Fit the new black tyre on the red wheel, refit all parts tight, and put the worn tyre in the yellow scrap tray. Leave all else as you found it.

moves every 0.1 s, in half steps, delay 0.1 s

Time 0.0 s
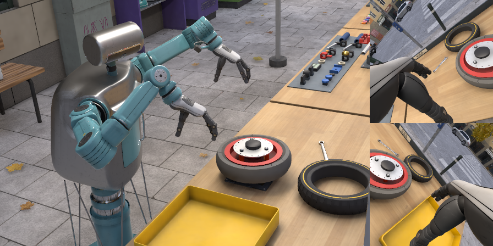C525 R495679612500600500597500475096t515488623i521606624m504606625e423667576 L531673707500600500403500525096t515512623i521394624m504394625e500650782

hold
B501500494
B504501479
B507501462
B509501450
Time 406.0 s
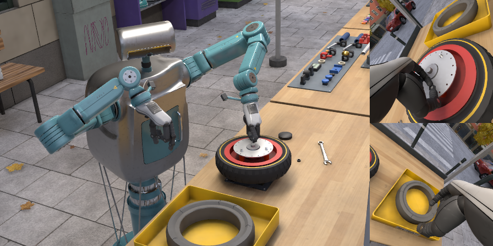C525 R469679601500600500572499430031t516515624i515579626m506544574e389662594 L545717666500600501492499600002t518466606i518442607m506455563e562650757

Re500498500 L502502496498576499500e526586503
L501502498500578500500e522590485
L499502497502588501500e517586461
L499502497500604500500
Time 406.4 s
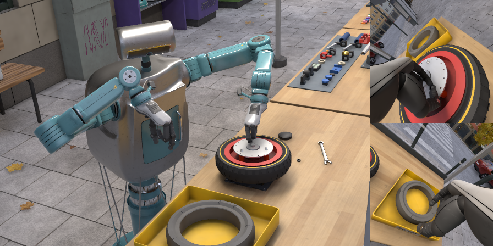C525 R469679601500600500572499430031t516515624i515579626m506544574e390662594 L545717665500600500547500588002t518466606i518442607m506455563e567668754

L498502499500614500500
L498502499500616500500
L498502499500618500500
L497502501500618500500e473494391
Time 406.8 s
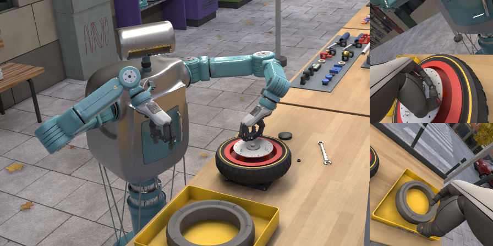C525 R469679601500600500572499430031t516515624i515579626m506544574e390662594 L544717665500600500597500526002t518465606i518441608m506455563e565674735

L497502501501618498500
L497502501502618496500e459480409
L497502501501616498500e455452420
L499502502499616497500e453428435
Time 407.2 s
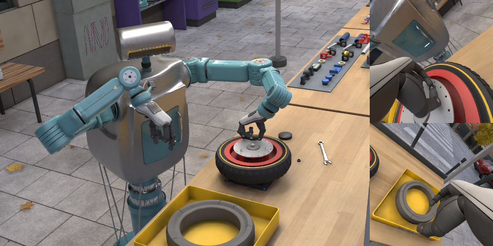C525 R469679601500600500572499430031t516515624i515579626m506544574e390662594 L543718665500600500582500443002t518465606i518442607m506455563e557669715

L501500503501586498500e465446460
L502500501501540498500
L502502501500510500500
hold
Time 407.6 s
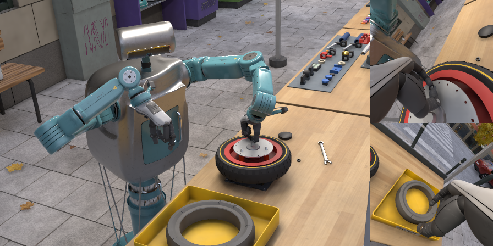C525 R469679601500600500572499430031t516515624i515579626m506544574e390662594 L543717665500600500545500411002t518466606i518442607m506455563e552662710

Lt500497499i501505498
Lt500499500i501502499
L500502500500496500500t501500500i500499500
L501502498500466500500t500501500
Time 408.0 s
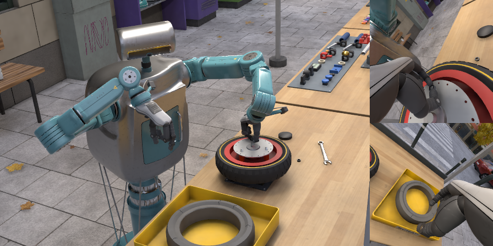C525 R469679601500600500572499430031t516515624i515579626m506544574e390662594 L543718666500600500546500411003t518466606i519441607m506455563e552662710

L502502496500420500500t500502500i499498500e520502534
L504500497500390500500t500503500i500498500
L503498499498380499500t500503500i500497500e541496580
L503500499497380501500
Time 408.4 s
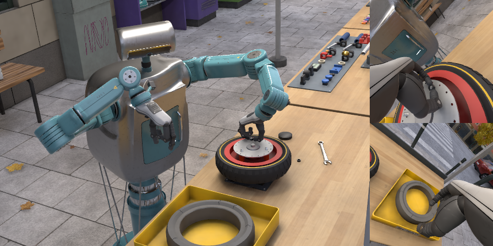C525 R469679601500600500572499430031t516515624i515579626m506544574e389662594 L544718665501600500593499462007t518469606i518438608m506455563e559662721

L503498499499380502500e534488603
L503498499499380502500i500499500m500501505e523476607
L503498499499380502500m500502507
Re500500500 L502500501497384501500m500502507e501464597
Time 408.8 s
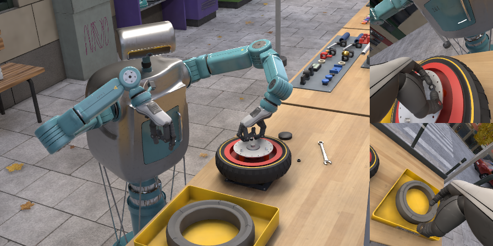C525 R469679601500600500572499430031t516515624i515579626m506544574e390662594 L545718665501600501588499548008t518470606i518437608m506457567e564659743

L502500501497390501500m500500506
L501498503497404501500m500499505e478436552
L499498502499428502500i499499500
L500498500499446502500
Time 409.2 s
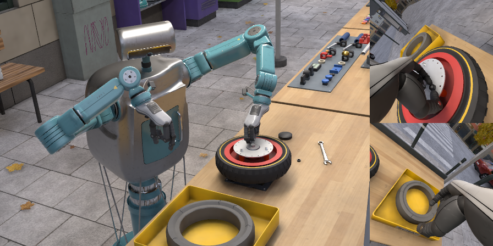C525 R469679601500600500572499430031t516515624i515579626m506544574e390662594 L545718665500600500537500593008t518470606i518436608m506457574e561646754

L500500500500452500500
L499500502500454500500
L501500503500454500500e463442480
L501500503500452500500e477468487
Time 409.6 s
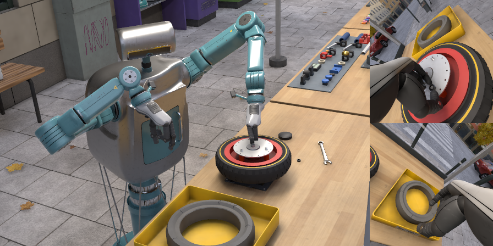C525 R469679601500600500572499430031t516515624i515579626m506544574e390662594 L545718665500600500503500600009t518470606i518436608m506457574e553633751

L499500502500450500500e494492494
L500500500500450500500e509512500
L501498498500450500500e519526499
L503500499500442500500e524536490
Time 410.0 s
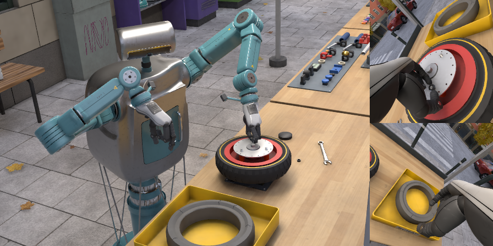C525 R469679601500600500572499430031t516515624i515579626m506544574e390662594 L545718666500600500468500595009t518470606i518436608m506457574e554634751

L502500501500416500500e527546464
L499500502499392502500
L497500501498382499500
L497500501501378498500
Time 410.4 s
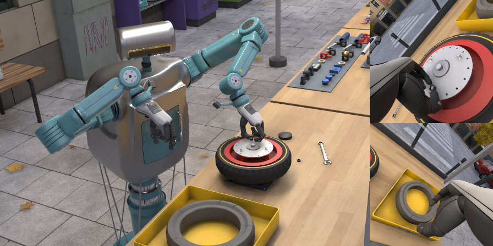C525 R469679601500600500572499430031t516515624i515579626m506544574e390662594 L545718666500600500414500550009t518470606i518436608m506457574e555638738

L497500501500378500500
L496500503500380500500e457502403
L496500503502380501500
L496500500503394499500
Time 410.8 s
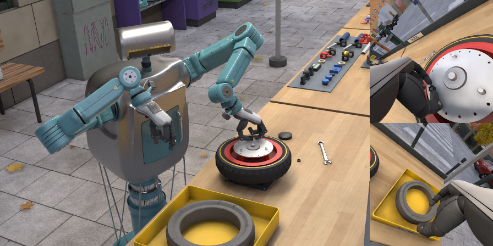C525 R469679601500600500572499430031t516515624i515579626m506544574e390662594 L544717666500600499407499464009t518470606i518436608m506457574e547639718

L496502498501438498500
hold
L501500503
hold
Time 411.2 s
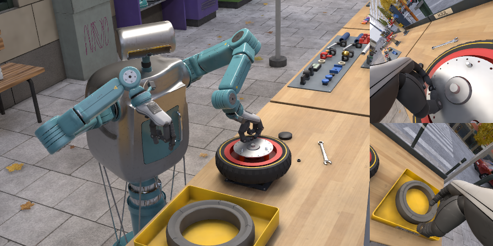C525 R469679601500600500572499430031t516515624i515579626m506544574e390662594 L544718666500600500420500440009t518470606i518436608m506457574e545641713

Lt500496500i501504500
L501500498500504500500t500495500i501505500
L500500500500510500500
L502500501500520500500t499502500i500505500
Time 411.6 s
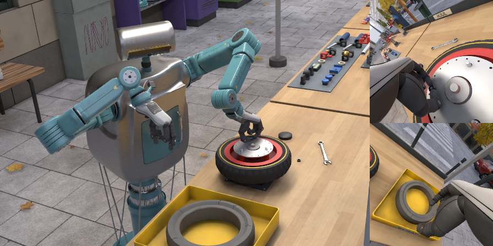C525 R469679601500600500572499430031t516515624i515579626m506544574e390662594 L544718666501600500418500443004t518467607i518440608m506457574e545641713

L502500501500538500500t500502500i500501500e505486521
L504500502500574500500t500499499i500502499m500500499
L504500500500602500500t501495498i501503498m500500497
L503500499500614500500t500496498e538492585
